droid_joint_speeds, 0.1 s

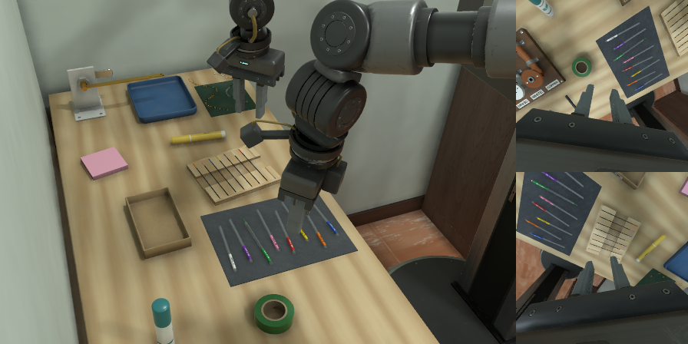R joints 116 11 -123 86 -67 28 119, 576 -148 176, -2 -4 -100, 69 -72 2, 30. L joints 112 16 -118 82 -64 24 115, 607 144 174, 5 -10 -99, -69 -72 4, 30. Torso joints 695. Camera 879 660 721, -29 -72 -63, -93 36 2

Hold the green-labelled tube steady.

[-0.14, -0.38, -0.13, -0.36, 0.12, 0.06, -0.66, 0.73, -0.15, -0.11, -0.06, -0.01, 0.24, -0.14, -0.51, 0.72, 0.000]
